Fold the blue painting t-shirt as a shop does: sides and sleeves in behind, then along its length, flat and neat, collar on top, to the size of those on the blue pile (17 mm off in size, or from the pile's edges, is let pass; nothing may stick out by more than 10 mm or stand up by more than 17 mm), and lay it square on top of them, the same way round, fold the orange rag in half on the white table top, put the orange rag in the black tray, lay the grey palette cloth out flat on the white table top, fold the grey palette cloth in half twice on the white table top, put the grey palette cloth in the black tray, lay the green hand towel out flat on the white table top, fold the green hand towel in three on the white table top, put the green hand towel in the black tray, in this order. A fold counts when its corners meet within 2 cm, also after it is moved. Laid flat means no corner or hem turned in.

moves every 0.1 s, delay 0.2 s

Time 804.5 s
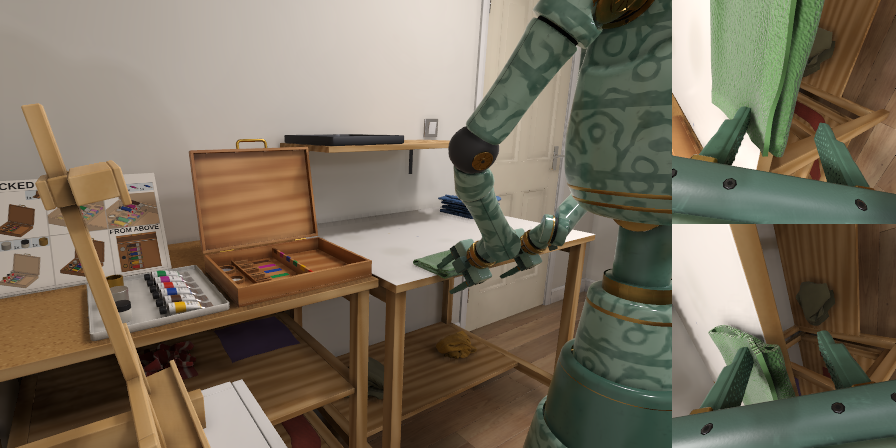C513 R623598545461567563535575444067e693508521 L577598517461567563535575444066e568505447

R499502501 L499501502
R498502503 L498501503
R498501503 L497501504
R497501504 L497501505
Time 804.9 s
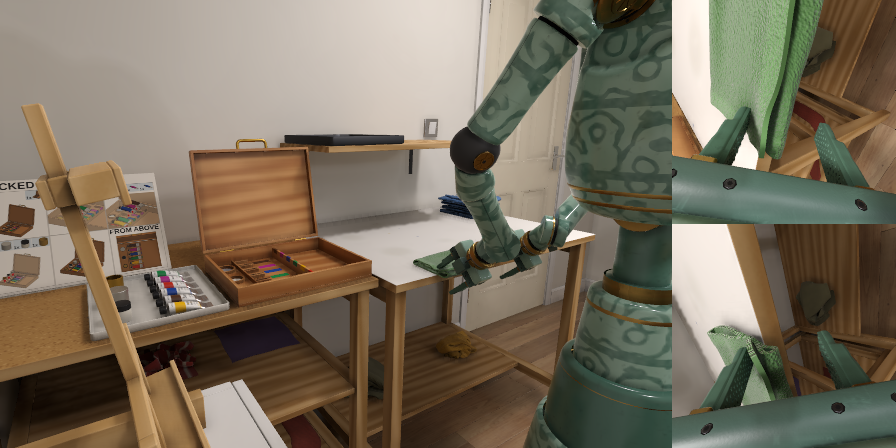C513 R623599545460566564535575444067e692509521 L577598517460566563535575444066e568506448

R497501505 L497501505
R497501505 L497501505
R498501505 L497501505
hold
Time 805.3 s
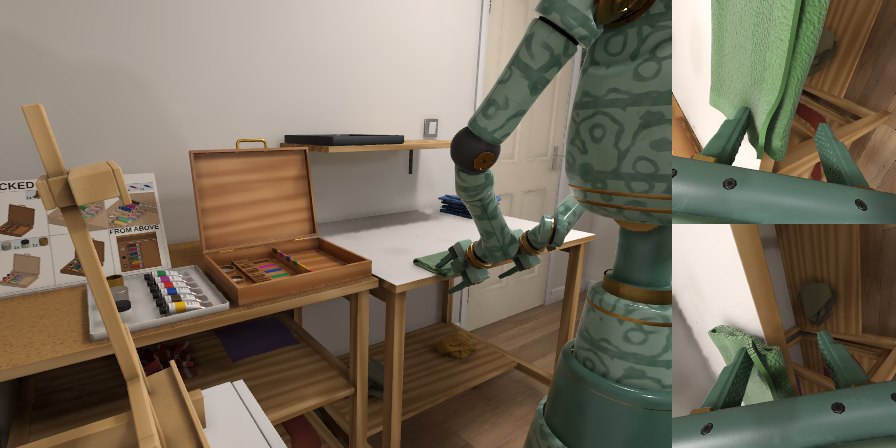C513 R622599546460566564535575444067e692509521 L576598518460566564535575444066e569505448

L498501502
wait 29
R499502504 L497501503
R498502505 L496501505
R497501506 L496501506
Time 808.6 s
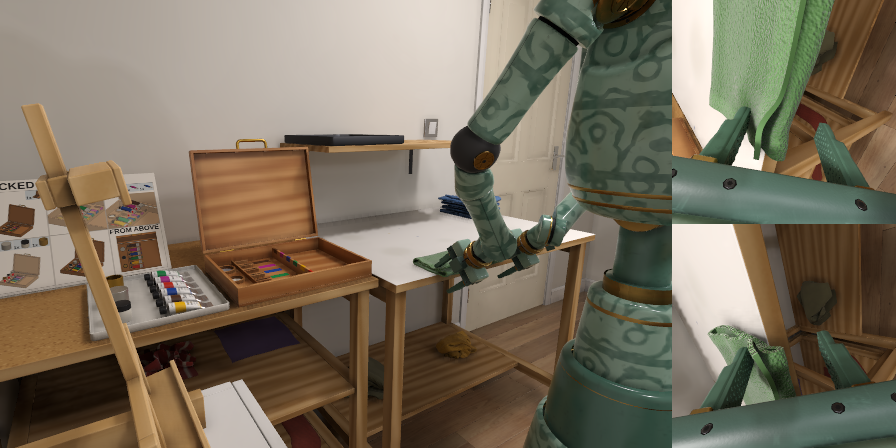C513 R622599547460566564535575444067e691508521 L576598519461566564535575444066e569505449

L496501505
R498501505 L496500505
R498501505 L496500505
L497501504
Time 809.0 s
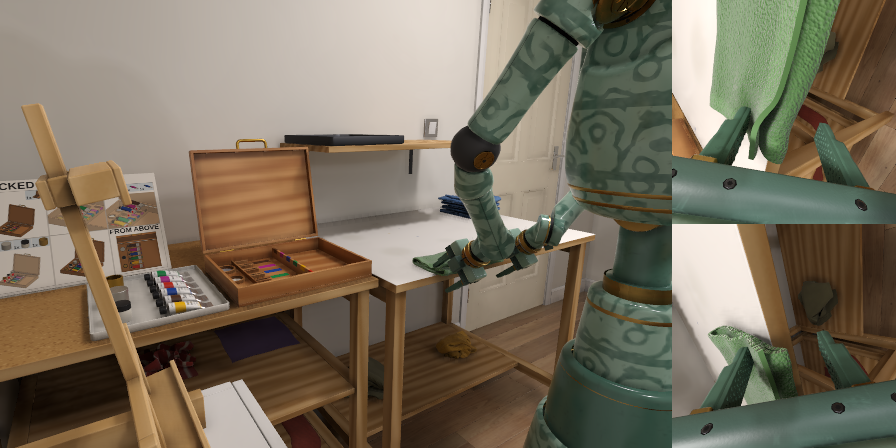C513 R621599548460566564535575444067e691508521 L575598520461566564535575444066e569505450

R499502503
hold
hold
R500500502 L499499501
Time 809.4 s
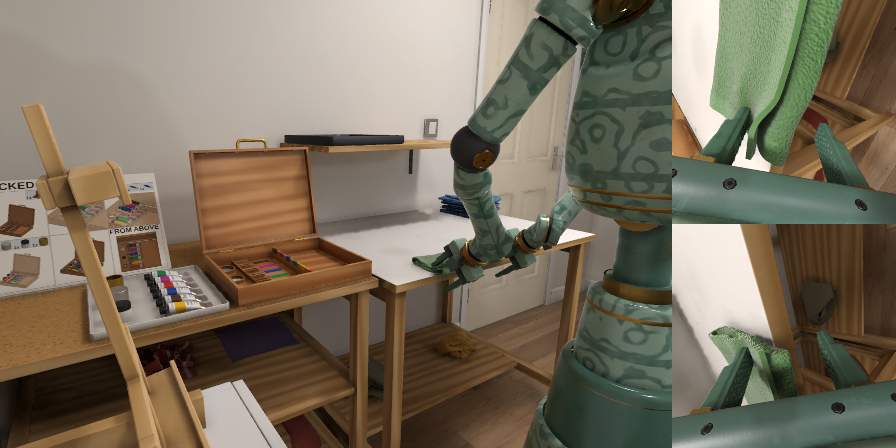C513 R621599549460566564535575444067e690508521 L574598521461566563535575444066e569505450

R500498501 L499498501
R500497501 L499497500
R500497501 L500497500
R501498499 L501498498
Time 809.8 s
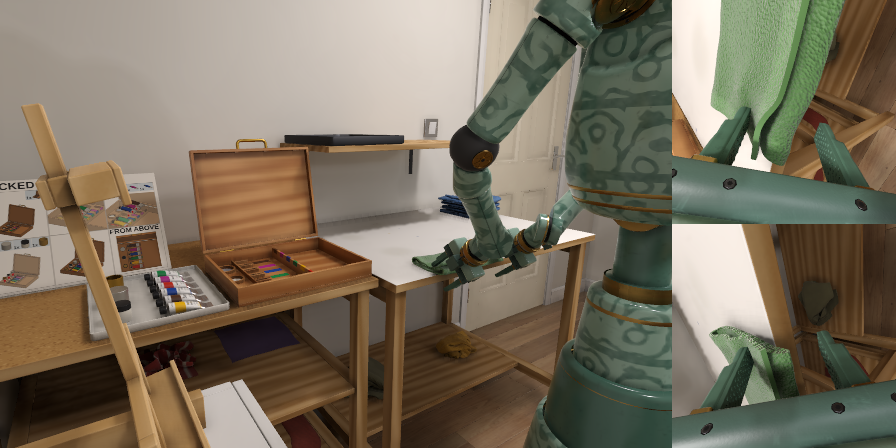C513 R621598549460566563535575444067e690508522 L574598521461567563535575444066e569505450

R502499497 L502499496
R503500496 L503500495
R503500496 L503500496
R503500496 L503499496
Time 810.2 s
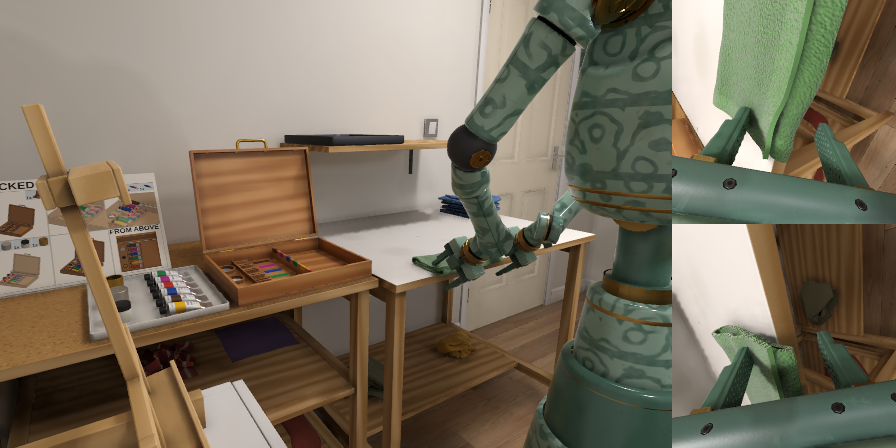C513 R621597548461567563535575444066e692508522 L574597521461567563536574443066e568504449

R503500496 L503499495
R502500495 L503500495
R502499496 L503500495
R501496497 L502497497
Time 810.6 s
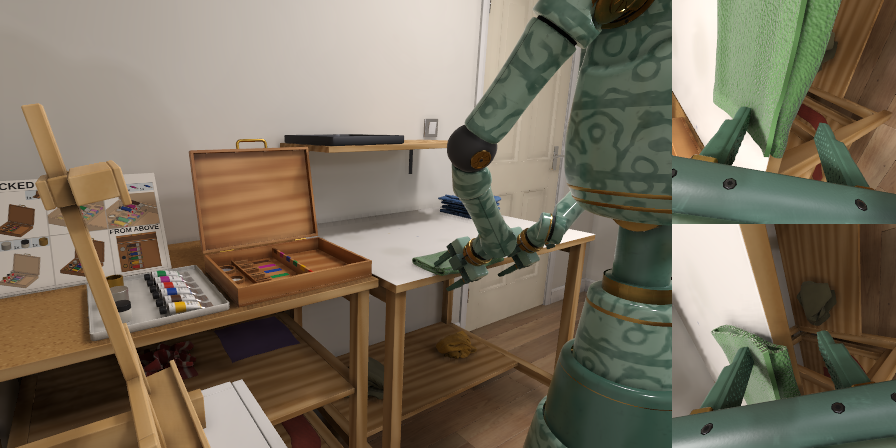C513 R622597547461567563535574443067e693508522 L576597519461567563536574443066e567505448

R501494499 L501493498
R501492500 L500491499
R500492500 L500492499e494495501
R499495499 L500495500e497497503
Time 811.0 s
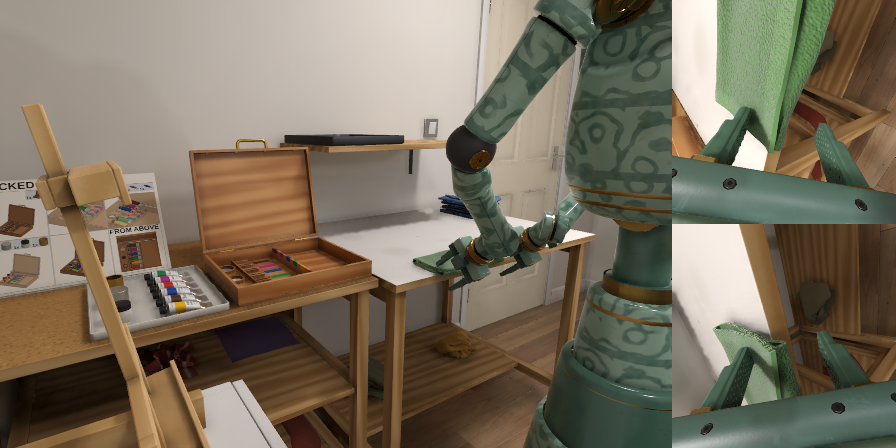C513 R623596546461567563535574443066e694508522 L576595517461567563536574443066e566505447

R500498500
hold
hold
hold
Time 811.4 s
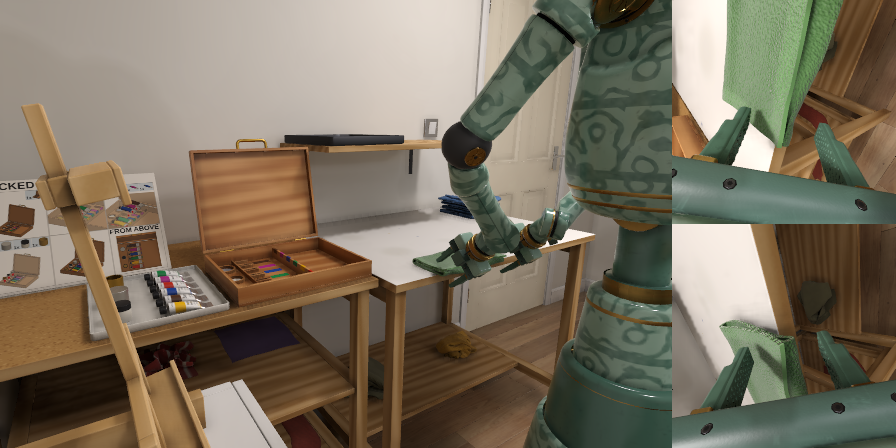C513 R623594545461567563535574443066e696508523 L576593517461567563536574443066e564503447

R499500499501493501500 L501501501501507501500
R497500499502486501500e503493513 L503502502502515501500
R497501498502482501500 L503502502502518501500
R496501498501482502500 L502501502502518501500
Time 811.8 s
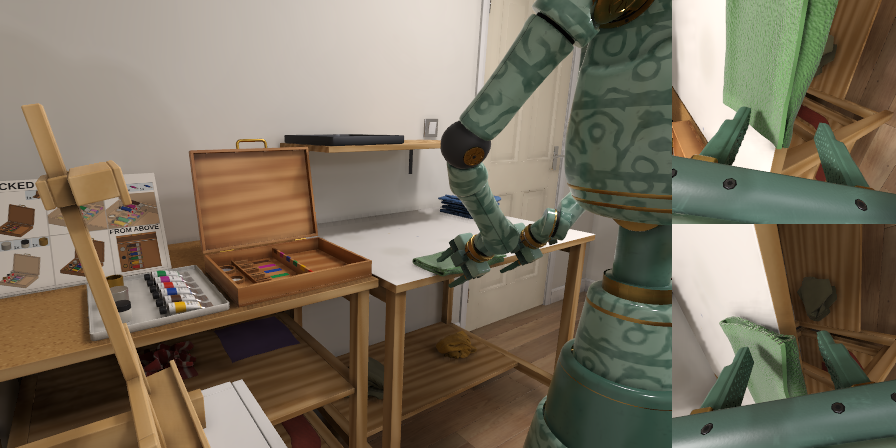C513 R622594545456566561539575447066e696507524 L577593518465566566531575442066e564503447

R497501498501482502500 L502501501503518501500
R497501498502482502500 L503501501503517500500
R498501498502482502500 L503501501502517500500
R498501497501482502500 L503501501502518500500
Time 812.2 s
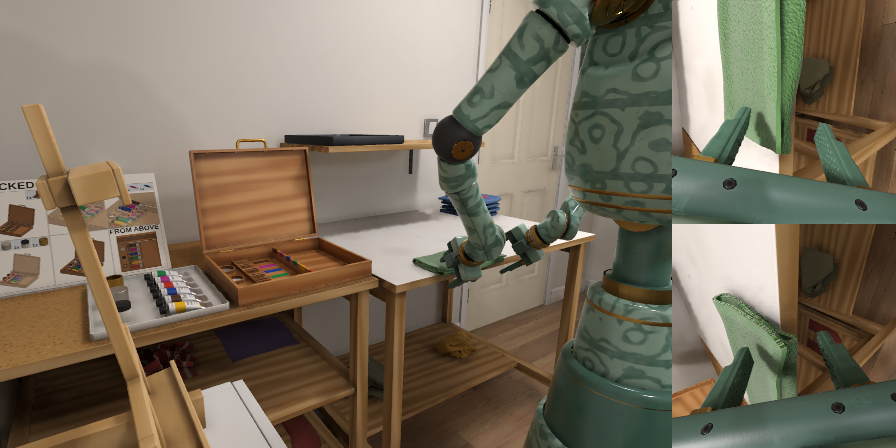C513 R621595545440563549549578460066e698504530 L578594519482563576514578439066e560500447

R498500497501483502500 L503500500503518500500
R498499498501483502500 L502499500503518500500
R498499498501483502500e496493507 L502499500503517499500e496498497
R499499498501482503500 L502499500502518499500
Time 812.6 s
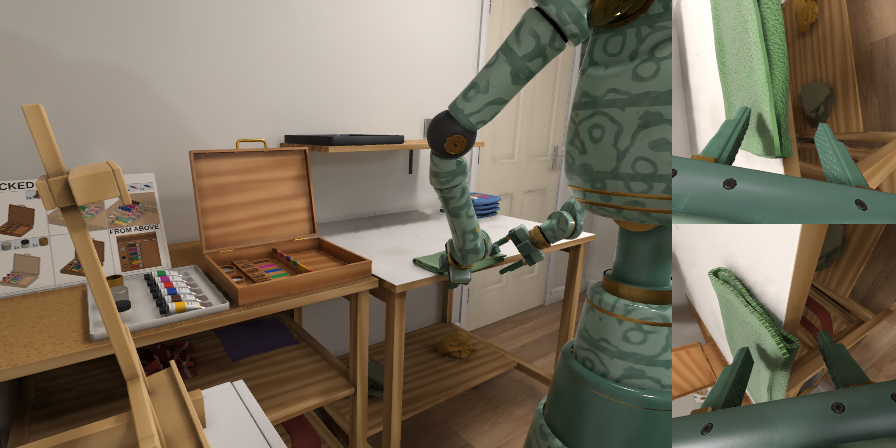C513 R620595544427560533555580476066e699501533 L579595519503560580498580440066e557498447

R499499497500482503500 L502500499502518500500
R499499498500482502500 L502498500503518500500e502498506
R498499498500482502500e489497502 L503499500503518499500
R498499497500483502500 L503499499502517498500e506501508
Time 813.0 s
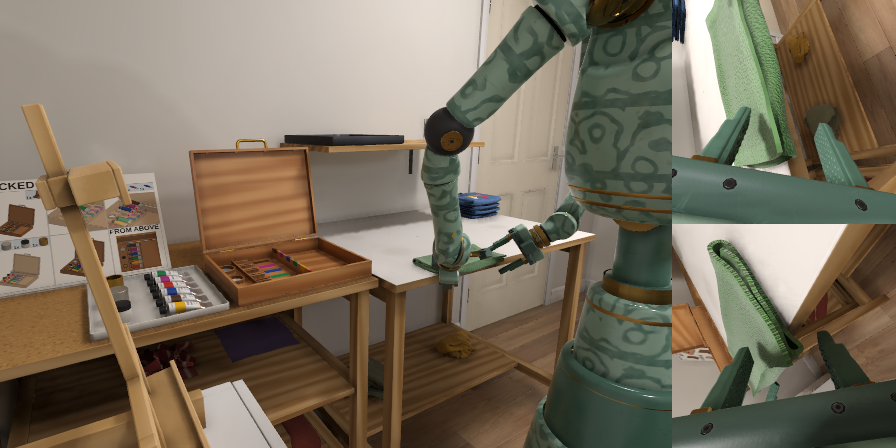C513 R619595543419557513556582491066e697499536 L580594519524557579483582446066e556497448

R500500497500490501500 L502499499501511499500
R500499499500496501500
hold
hold
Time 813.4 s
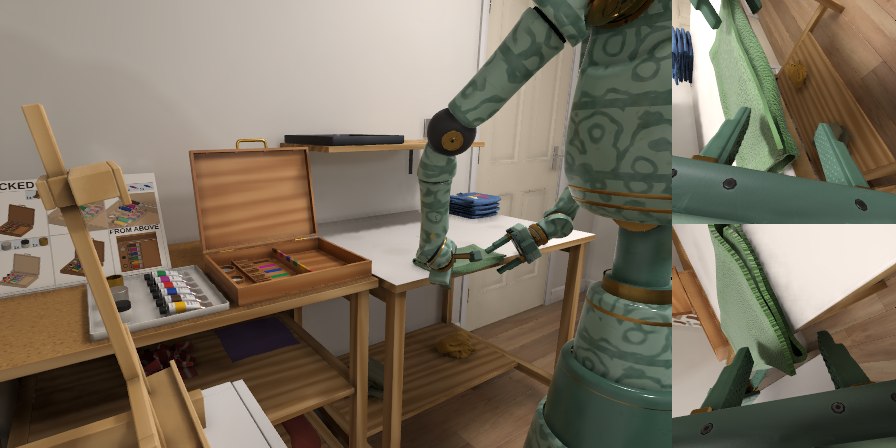C513 R619595542416555498555584502066e693498536 L580594519539554574474584452066e558497451

R498497498500493500500e496499500 L501498501500507500500
R497495497500485500500 L501496501500515500500e506499510
R497495498500481500500e486498498 L500494502500519500500e509501510
R498495499500482500500e488500496 L501494500499518500500e510503509
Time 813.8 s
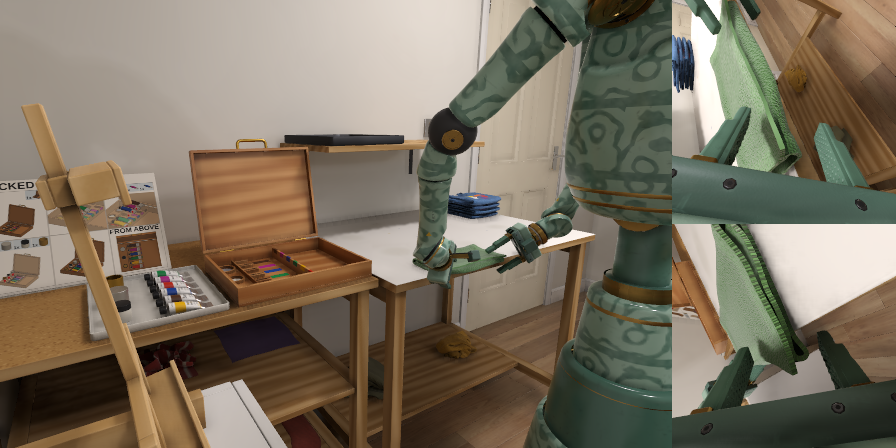C513 R618594542416554491554584506066e692498536 L581594519545554571471584454066e559497452

R500493499500489499500e495497501 L500493499499511500500e502498505
R501492500e503493508 L500492499e492494501
R500491500e506492510 L500491500e487491499
R500491500e507492510 L500491500e487491498
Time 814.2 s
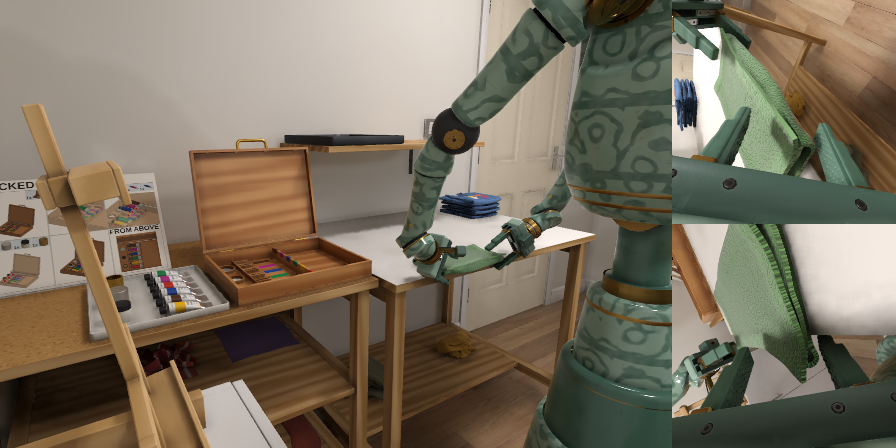C513 R618591541420555474552584517066e688497536 L581591519558555560462584461066e561497455

R500491500e507493509 L500491500e487492497
R500491499e508494509 L501491499e488492497
R500491499e508494508 L501491499e489493497
R500491500e507494507 L500491500e490493497
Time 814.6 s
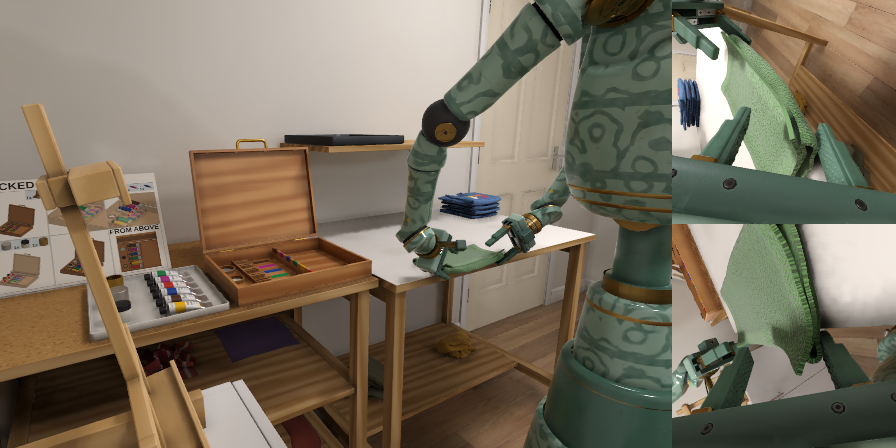C513 R618588541420555475552584517066e690493540 L581587519558555560462584461066e556493454

R501492500 L500491500
R500492500 L500492499
R500494500 L500495500
hold
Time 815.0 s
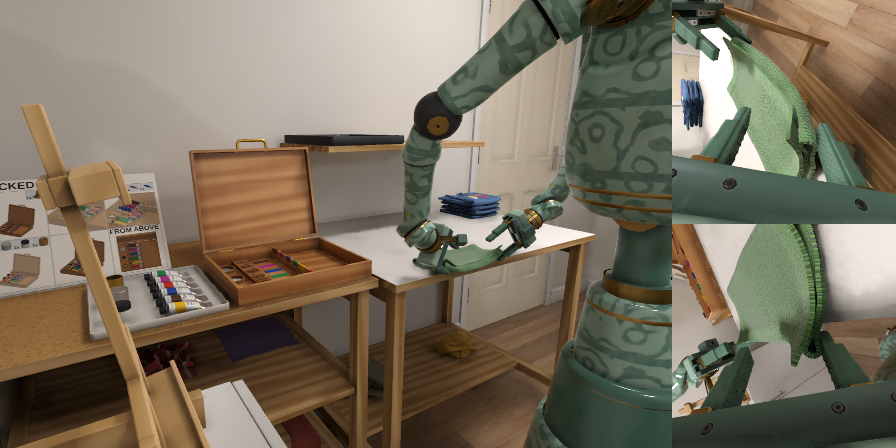C513 R618584541420555475552584517066e694490543 L581584519558555560462584461066e551490453

hold
R500500499
hold
R499500503500502500500 L498500502500498500500
R498501507500504500500 L495500505500496500500
R497501508500505500500 L494500507500496500500
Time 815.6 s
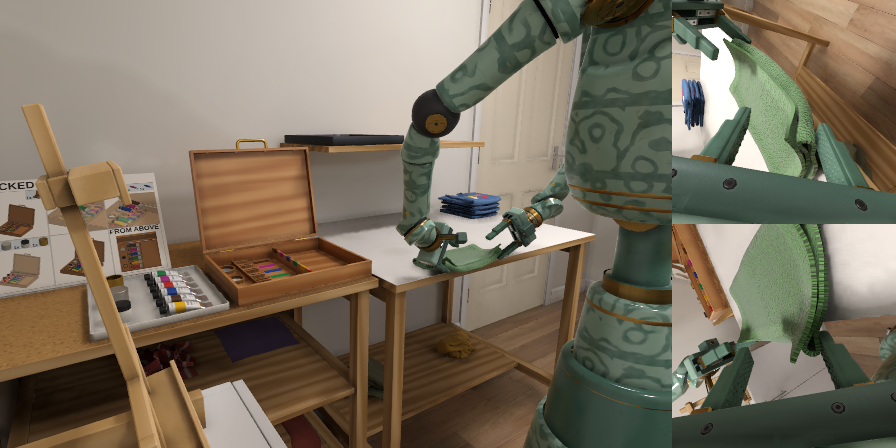C513 R618583541420555475552584517066e694489544 L581583519558555560462584461066e550489453

R497501507500504500500 L495500507500496500500
R498500505500503500500 L497500504500497500500
hold
hold
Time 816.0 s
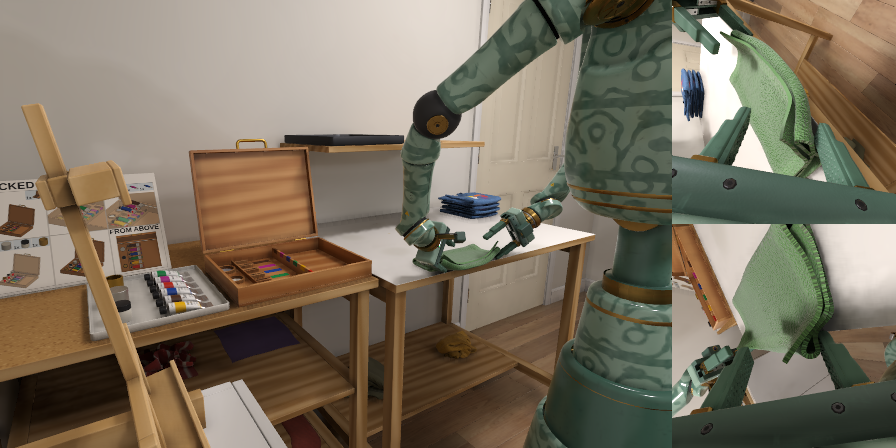C513 R617584544419555479553584514066e694490543 L579583522555555563464584459066e551489453

hold
R500500500
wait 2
R501499498500499500500 L501500498500501500500
R503499494500497500500 L503499495500503500500
